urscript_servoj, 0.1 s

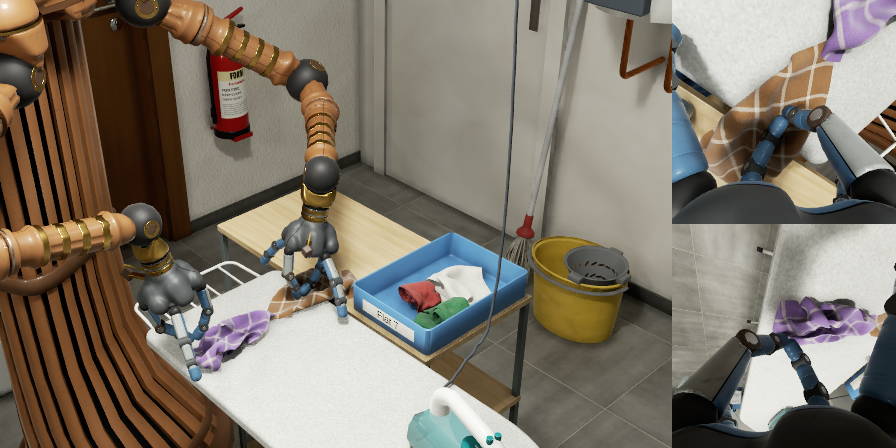R joints 81 79 -126 139 46 -65 35, 434 -279 955, 20 14 -97, 81 54 24, 0, tips 0 -5 176, 146 0 157, 3 9 177, -146 0 157. L joints 40 58 -103 103 68 -77 128, 547 18 895, -12 -23 -97, -46 -85 25, 0, tips 0 10 180, 139 0 161, 0 -6 175, -140 0 160. Torso joints 482. Base. Camera 1269 -1575 2124, -32 80 -52, 93 36 -2
servoj([1.4102, 1.3722, -2.1980, 2.4232, 0.8063, -1.1339, 0.6099]) # right
rq_move(255) # right
set_thumb([0.000, -0.005, 0.176]) # right
set_index([0.146, 0.000, 0.157]) # right
set_middle([0.003, 0.009, 0.177]) # right
set_ring([-0.146, 0.000, 0.157]) # right
servoj([0.6999, 1.0160, -1.7941, 1.8056, 1.1786, -1.3432, 2.2362]) # left
rq_move(255) # left
set_thumb([0.000, 0.010, 0.180]) # left
set_index([0.139, 0.000, 0.161]) # left
set_middle([0.000, -0.006, 0.175]) # left
set_ring([-0.140, 0.000, 0.160]) # left
set_torso([0.482])
set_base([0.000, 0.000, 0.0000])

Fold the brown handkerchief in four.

servoj([1.4051, 1.3718, -2.1921, 2.4260, 0.8103, -1.1399, 0.6145]) # right
set_thumb([0.000, -0.001, 0.174]) # right
set_middle([0.000, -0.001, 0.171]) # right
servoj([0.6940, 1.0122, -1.8050, 1.7927, 1.1620, -1.3408, 2.2394]) # left
rq_move(249) # left
set_thumb([0.000, 0.014, 0.179]) # left
set_index([0.140, 0.000, 0.160]) # left
set_middle([0.000, -0.012, 0.179]) # left
set_ring([-0.141, -0.001, 0.159]) # left
set_base([0.000, 0.000, -0.0001])
